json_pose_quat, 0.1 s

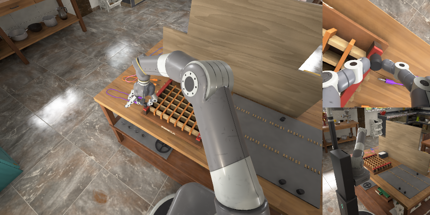R 462 553 133, -2 5 -100, -43 90 5, 17, tips 0 -22 175, 30 106 172, 0 19 177, -30 101 174. Base. Camera 4 193 872, 52 28 -81, 48 -88 0
{"arm": {"position": [0.462, 0.553, 0.133], "rotation": [0.005, 0.222, -0.975, -0.025], "gripper": 0.017, "thumb": [0.000, -0.022, 0.175], "index": [0.030, 0.106, 0.172], "middle": [0.000, 0.019, 0.177], "ring": [-0.030, 0.101, 0.174]}, "base": [0.000, 0.000, 0.000]}

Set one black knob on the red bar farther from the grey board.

{"arm": {"position": [0.461, 0.554, 0.126], "rotation": [0.005, 0.221, -0.975, -0.026], "gripper": 0.003, "thumb": [0.000, -0.006, 0.169], "index": [0.030, 0.109, 0.169], "middle": [0.000, -0.004, 0.167]}}
